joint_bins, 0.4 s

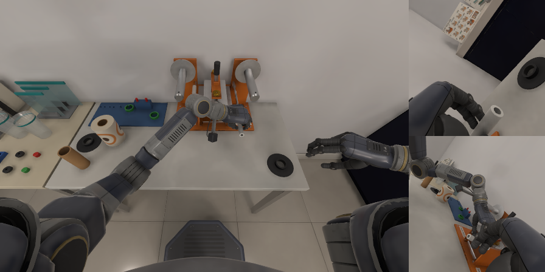R joints 97 38 -42 103 107 -113 -57, 314 -339 262, 24 41 -88, 44 76 47, 49, tips 15 15 125, 24 79 126, 6 79 125, -10 40 66, -21 39 59. L joints 1 45 -45 78 59 -60 -50, 507 -151 173, 28 -29 -92, 1 96 -30, 14, tips 15 -32 124, 23 -61 126, 6 -60 126, -10 -43 56, -22 -42 51. Torso joints 579. Base. Head 0 54. Camera 106 -2 670, 58 0 -81, 0 -100 0

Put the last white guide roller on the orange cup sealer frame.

128 128 128 128 128 128 128 130 128 128 128 128 128 128 128 128 128 128 128 128 128 128 128 122 136 132 110 136 133 118 0 127 130 129 128 127 129 128 127 128 128 128 128 128 128 128 128 128 128 128 128 128
